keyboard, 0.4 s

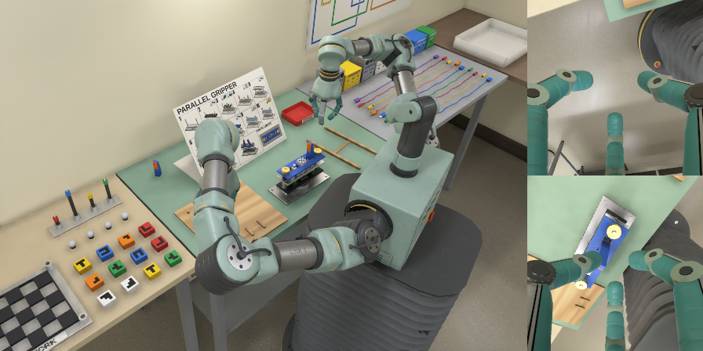R 221 873 1250, 0 100 -1, 68 0 -73, 31, tips 0 -24 146, 20 12 147, -20 12 147. L -82 832 766, 0 100 0, 55 0 83, 50, tips 0 33 147, 29 -16 147, -29 -17 146. Base. Camera 1130, 2 67 74, 100 -3 0

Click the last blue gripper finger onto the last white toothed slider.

R> d31 f11 w31 x1 L> d1 w1
